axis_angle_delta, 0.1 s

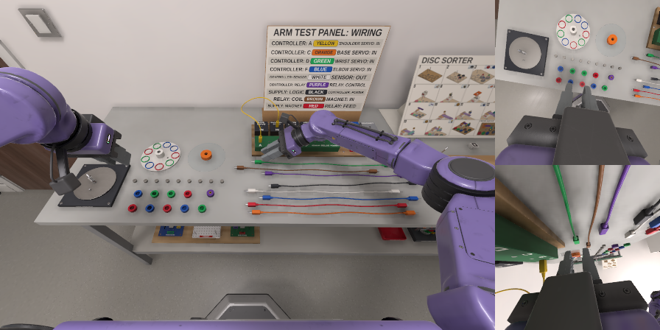R 604 -66 49, 1 77 -64, -100 1 0, 21. L 421 290 245, 37 0 -93, 0 -100 0, 21. Head 0 52. Camera 125 0 594, 62 0 -78, 0 -100 0

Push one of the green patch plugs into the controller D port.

right position: 0.1 1.2 -2.0; rotation: -0.45 0.01 -0.89 1.1
left position: 0.0 0.0 0.0
